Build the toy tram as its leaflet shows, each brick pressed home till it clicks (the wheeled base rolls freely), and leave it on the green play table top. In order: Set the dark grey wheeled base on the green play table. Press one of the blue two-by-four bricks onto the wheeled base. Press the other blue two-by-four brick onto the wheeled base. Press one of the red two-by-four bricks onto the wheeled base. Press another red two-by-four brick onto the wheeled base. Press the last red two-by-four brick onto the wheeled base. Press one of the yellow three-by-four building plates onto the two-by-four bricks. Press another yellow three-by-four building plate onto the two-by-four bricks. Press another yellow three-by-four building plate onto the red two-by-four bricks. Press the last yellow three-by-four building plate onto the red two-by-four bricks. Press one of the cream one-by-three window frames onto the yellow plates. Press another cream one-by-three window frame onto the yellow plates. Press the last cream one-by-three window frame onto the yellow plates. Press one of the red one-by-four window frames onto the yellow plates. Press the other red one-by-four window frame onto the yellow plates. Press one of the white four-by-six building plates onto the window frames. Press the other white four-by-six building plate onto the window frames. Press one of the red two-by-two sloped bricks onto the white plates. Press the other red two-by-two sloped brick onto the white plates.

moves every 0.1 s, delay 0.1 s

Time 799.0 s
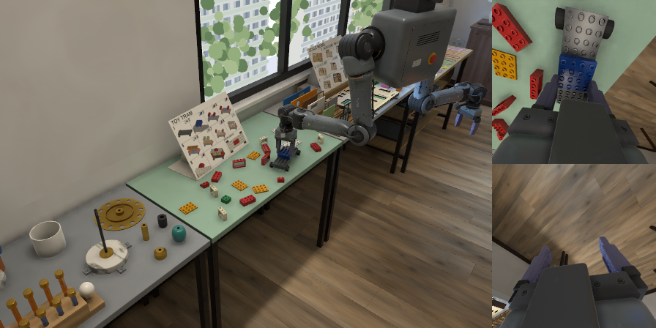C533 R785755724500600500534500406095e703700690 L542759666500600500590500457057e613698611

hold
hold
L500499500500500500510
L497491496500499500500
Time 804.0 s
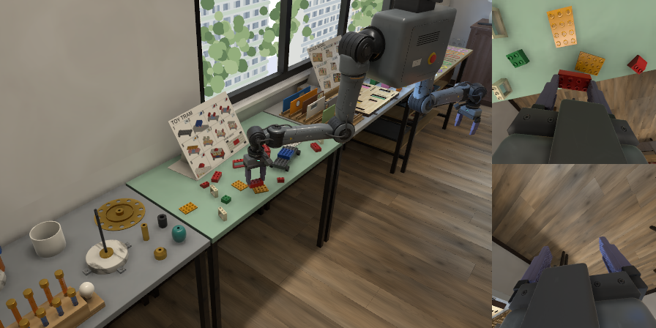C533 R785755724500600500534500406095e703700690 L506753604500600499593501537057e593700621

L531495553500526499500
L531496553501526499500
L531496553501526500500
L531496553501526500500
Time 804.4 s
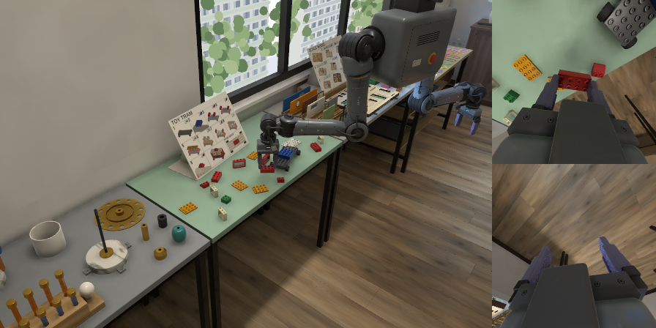C533 R785755724500600500534500406095e703700690 L520751628500600499600500499057e609699621

L531497552500524500500
L530498551500521500500
L528500546501518499500
L519507533501512499500
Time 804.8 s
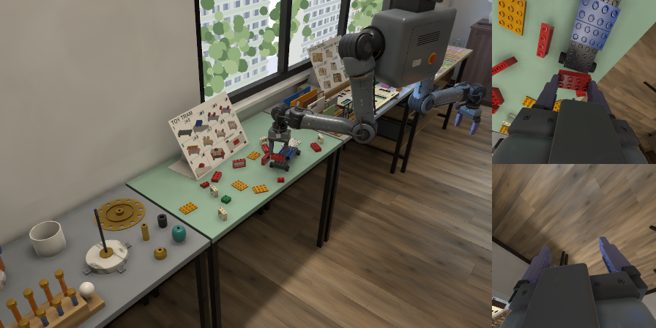C533 R785755724500600500534500406095e703700690 L533750651499600499594500465057e616698616

L511514520500506500500
L504514508
L500510502
L500507500
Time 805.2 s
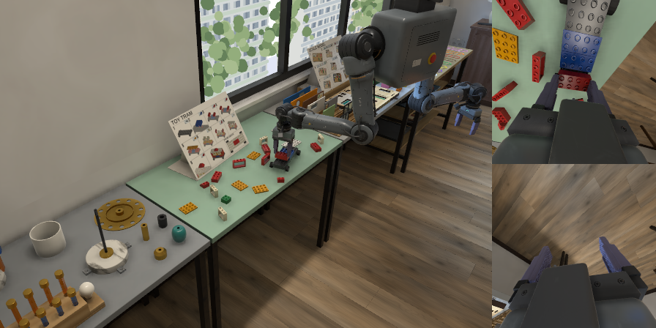C533 R785755724500600500534500406095e703700690 L538755658500600499590500457057e615698612

L500505500
hold
L500501500
hold
hold
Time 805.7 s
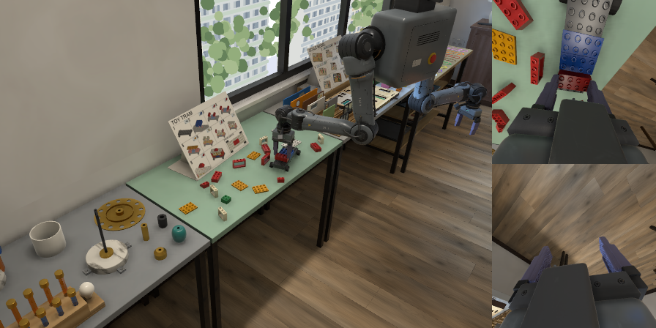C533 R785755724500600500534500406095e703700690 L538757658500600500590500457057e615698612

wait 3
L500500501
L501500502
L501501502
L501501501
L501501501
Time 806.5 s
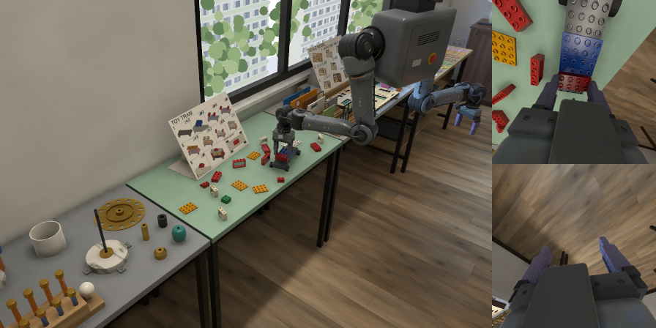C533 R785755724500600500534500406095e703700690 L538757659500600499590500457057e615698612

L500502500
L500503500
L500503500
L501505499
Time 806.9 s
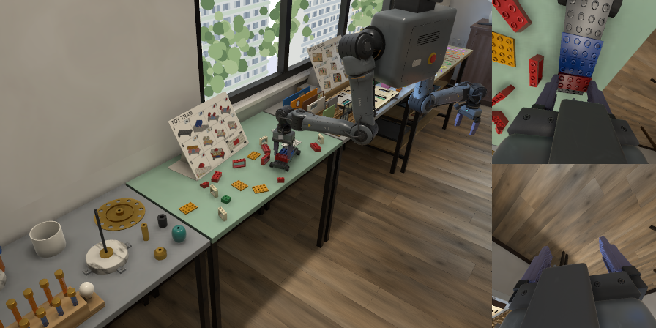C533 R785755724500600500534500406095e703700690 L538758659500600499590500457057e615698612

L502508498
L504512497499500499500
L506514497
L506512496
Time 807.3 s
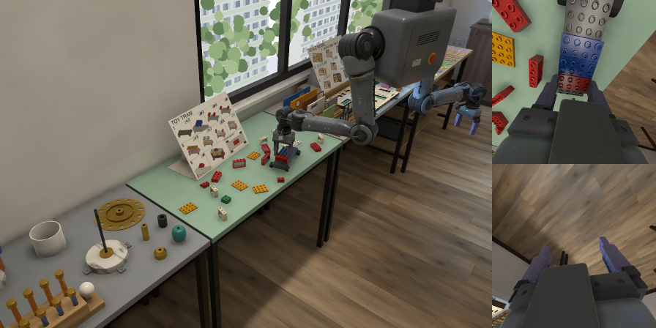C533 R784756724500600500534500406095e703700690 L538759659499600499590500457057e615697611

hold
hold
L507512497
L506511497
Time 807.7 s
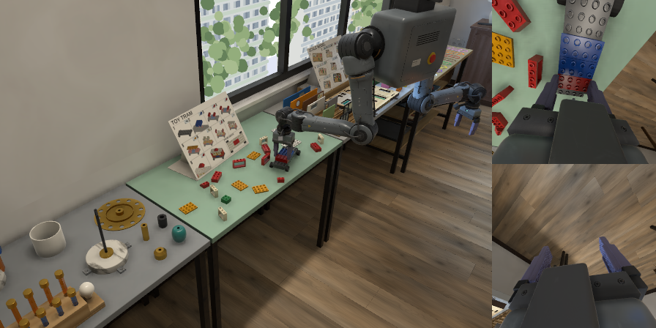C533 R784756724500600500534500406095e703700691 L538759659499600500590500457057e615697611

L503506499
L501501500500500500510
L500500500
hold
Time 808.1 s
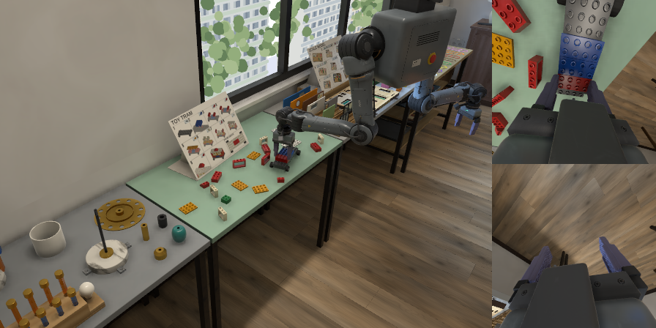C533 R785755724500600500534500406095e703700690 L538759659499600500590501457057e615698611

hold
L500499501500500500506
L498492504500502499500
L495485510500505499500
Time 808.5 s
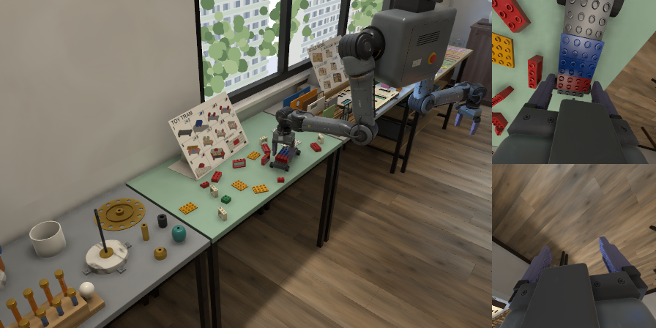C533 R785755724500600500534500406095e703700690 L538759659499600500590500457073e615698611

L488487524500515500500
L480493538500526500500
L476498545500534500500
L476501548501538500500
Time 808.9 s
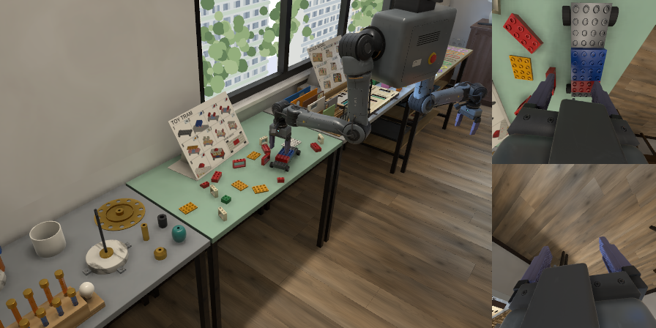C533 R785755724500600500534500406095e703700690 L533754669500600499578499438073e607700618

L478503545501536500500
L479503541500531500500
L484502531500521500500
L490501519501511500500
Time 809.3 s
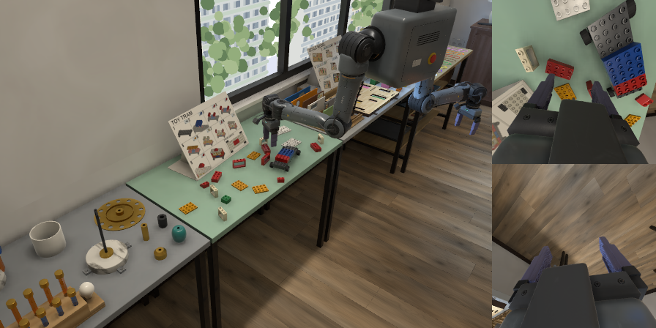C533 R785755724500600500534500406095e703700690 L523755689500600499535499406073e590699631

L496501509501505500500
L499501503
hold
hold
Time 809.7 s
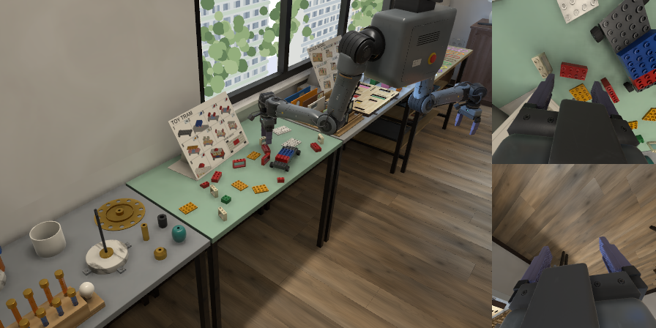C533 R785755724500600500534500406095e703700690 L520755694500600500524500403073e585698635

hold
L500508500
L500516501
L500521501
L500522500500500501492
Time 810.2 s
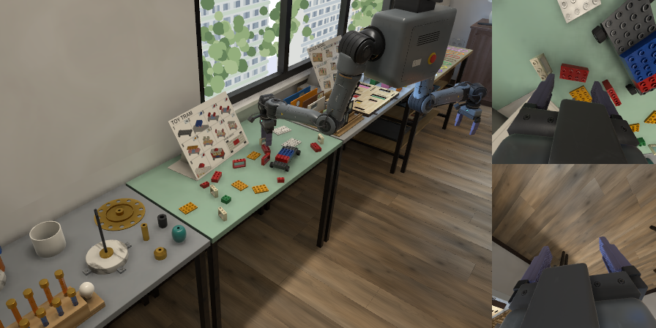C533 R785755724500600500534500406095e703700690 L520759694500600500525500403073e584698634

L500517500
L500511500
hold
L500501500
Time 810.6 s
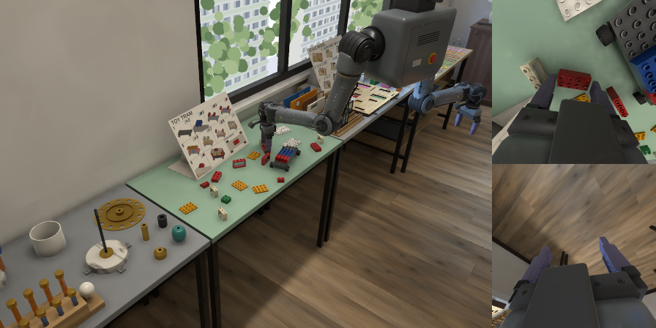C533 R785755724500600500534500406095e703700690 L520766694500600500525500403065e581698631

L500500500500500500460
L501500500500500499460
L500500500500500500490
L500500500500500500490
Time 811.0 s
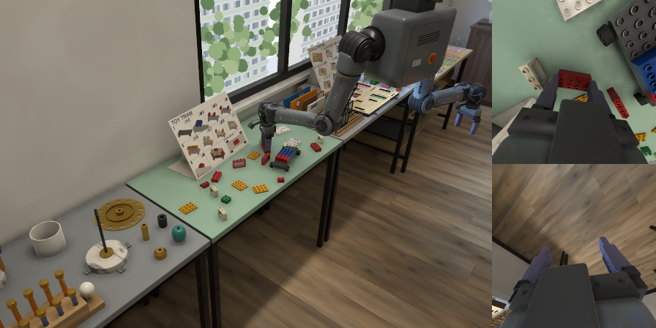C533 R785755724500600500534500406095e703700690 L520767694500600500525500403057e581698632

L500500500500500500490
hold
hold
hold
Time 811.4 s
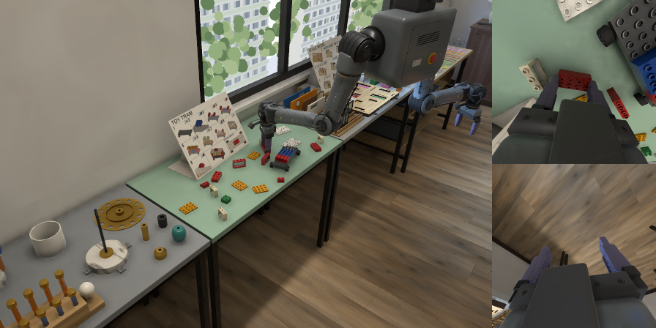C533 R785755724500600500534500406095e703700690 L520767695500600500525500403057e581698632

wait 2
L501489499
L505478498500497500500
L516469493500488500500
L528466487499478500500
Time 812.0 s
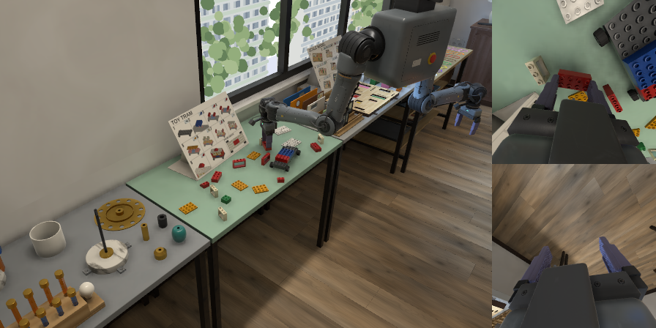C533 R785755724500600500534500406095e703700690 L521760694500600500529501404057e584699632

L536474483499468499500
L539484481500462499500
L540492481500461500500
L540499481499464500500
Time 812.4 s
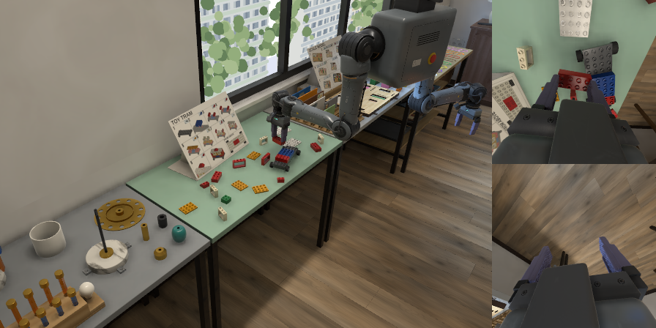C533 R785755724500600500534500406095e703700690 L537750687500600500571501430057e600700625

L530508486500475499500
L517514492500487499500
L507514498500494500500
L502511499
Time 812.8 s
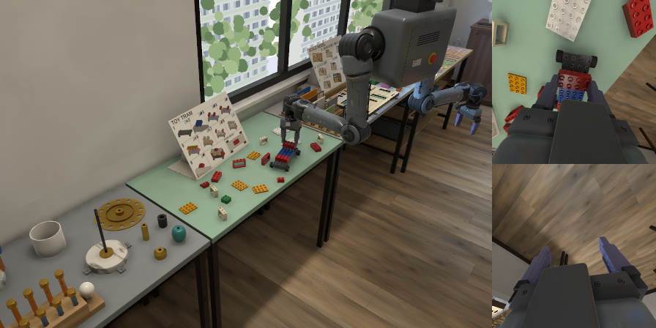C533 R785755724500600500534500406095e703700690 L549753682500600500590500456057e607699613

L500507499
L500504500
L499502501
hold
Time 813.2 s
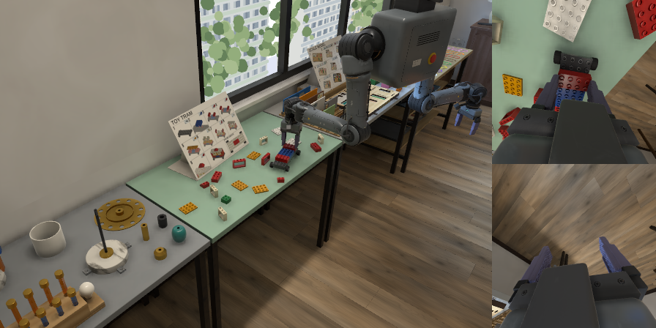C533 R785755724500600500534500406095e703700690 L549756681500600500590500457057e607699612

hold
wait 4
L500501499
L499501498
L499501497
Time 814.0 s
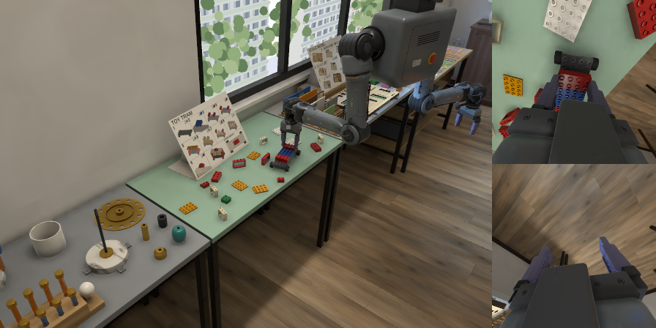C533 R785755724500600500534500406095e703700690 L549757681500600500590500457057e607699612

L499501498
L500502499
L500502500
L500502500
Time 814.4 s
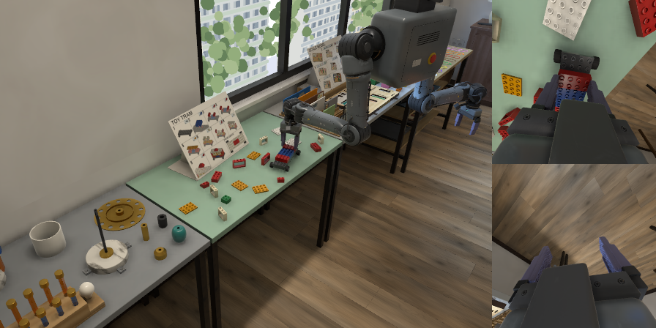C533 R785755724500600500534500406095e703700690 L548757681500600500590500457057e607699612

L500503500
L501505499
L502508497
L503512495499500499500
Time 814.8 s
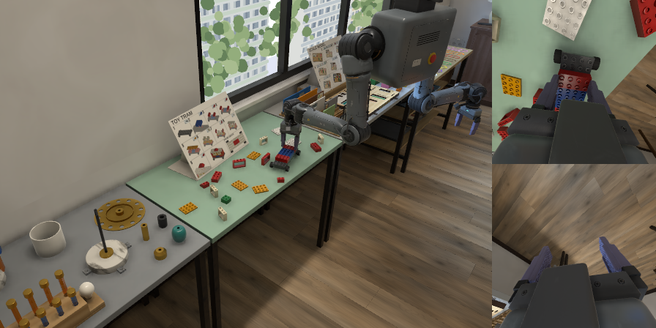C533 R785755724500600500534500406095e703700690 L548758681500600500590500457057e607699612

L505515494
L505514495
L506513496
hold
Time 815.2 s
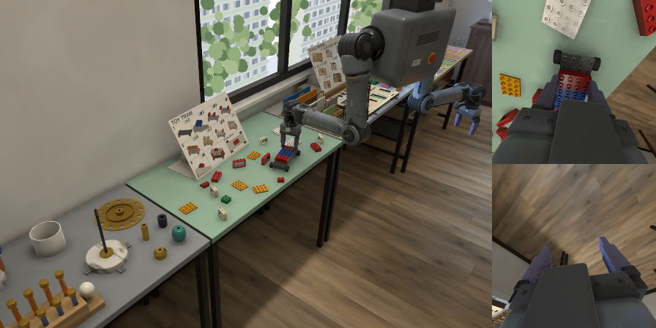C533 R784756724500600500534500406095e703700691 L548759680500600500590500457057e607699611

hold
hold
L503507498
L501502501499500500510
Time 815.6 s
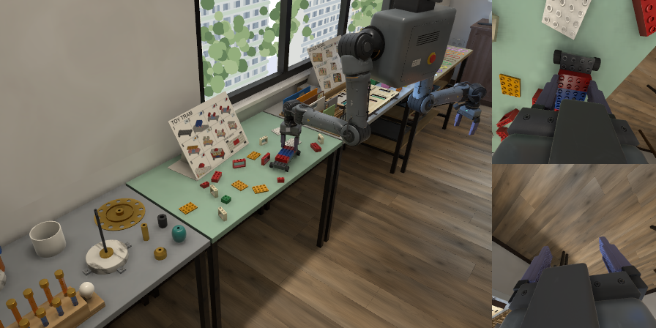C533 R784756724500600500534500406095e703700691 L548759680500600500590500457057e607699611

L501500501
hold
L500500500
hold
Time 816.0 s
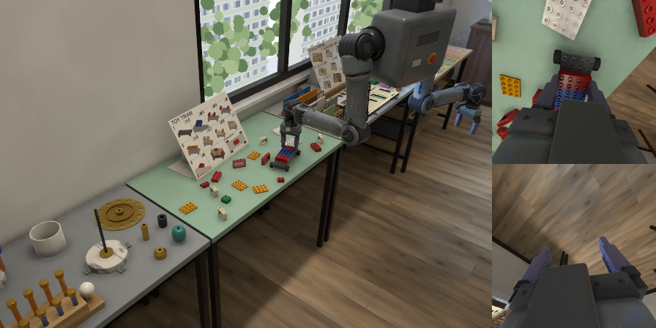C533 R785755724500600500534500406095e703700690 L548759680500600500590500457057e606699611

hold
L501499501500500500510
L503492502501501500500
L509485504501504500500
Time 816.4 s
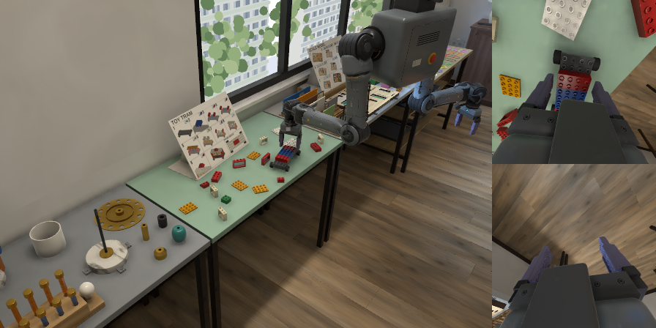C533 R785755724500600500534500406095e703700690 L549758681500600500590500457077e606699611

L524488511500513499500
L539494519499523500500
L548499524500531500500
L550502524500536500500
